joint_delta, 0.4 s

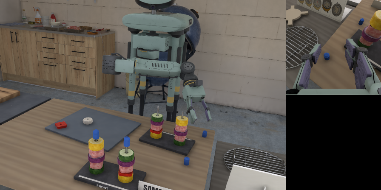R joints 18 101 -84 122 -132 76 80, 694 382 84, 71 41 -57, 51 -86 1, 56. Torso joints 584. Base. Camera 1672 429 526, -89 -28 -35, -31 95 5

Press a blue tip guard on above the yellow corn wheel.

R494487481507480466494500 B500500500
